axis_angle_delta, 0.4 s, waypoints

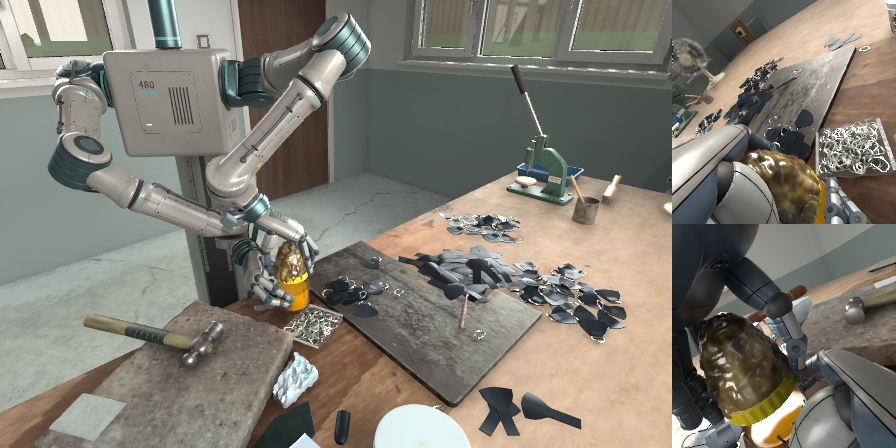R 399 289 36, 23 88 -41, 97 -25 2, 61, tips 15 9 123, 24 86 123, 6 85 123, -8 28 65, -17 31 57. L 400 285 90, 1 -1 -100, 3 -100 1, 64, tips 15 -11 122, 21 -90 123, 4 -90 123, -13 -83 120, -28 -84 106. Camera 1090 354 527, -90 4 -44, 5 100 -1

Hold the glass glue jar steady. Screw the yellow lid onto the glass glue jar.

right position: 0.0 0.0 0.0; rotation: -0.59 -0.81 0.00 0.2; gripper: 4.6; thumb: 0.2 4.0 -1.2; index: -0.2 -1.7 0.0; middle: 0.0 -2.3 -0.5; ring: 0.0 0.0 -0.1; little: 0.0 0.0 0.2
left position: 0.0 0.0 -0.7; gripper: 4.9; thumb: 0.3 -3.7 -1.1; index: -0.1 2.6 0.0; middle: 0.1 1.2 -0.1; ring: 0.1 0.2 0.0; little: 0.0 0.0 0.0
